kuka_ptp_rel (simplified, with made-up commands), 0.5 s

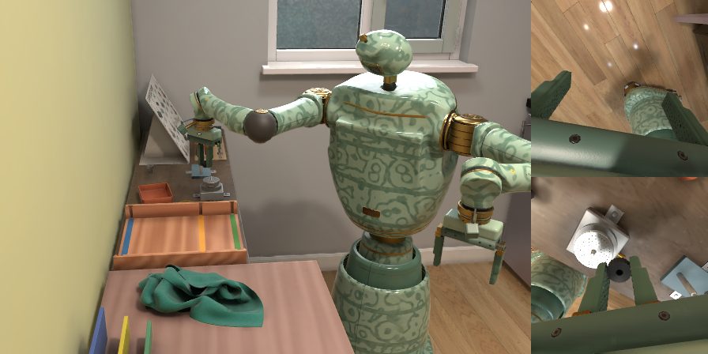R joints 105 -4 88 115 51 111 32, 339 -525 107, -1 0 -100, 1 -100 0, 25. L joints 107 62 -86 91 133 -120 70, 538 390 139, 0 0 -100, 0 -100 0, 110. Torso joints 222. Camera 1647 638 779, -76 -53 -38, -58 81 2

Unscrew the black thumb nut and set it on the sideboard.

R: PTP_REL {A1 -7.52, A2 10.94, A3 5.40, A4 -9.26, A5 10.22, A6 -3.00, A7 1.03}
R: GRIP(0.1)
L: PTP_REL {A1 -0.02, A2 0.07, A3 0.03, A4 -0.03, A5 0.00, A6 0.02, A7 -0.11}
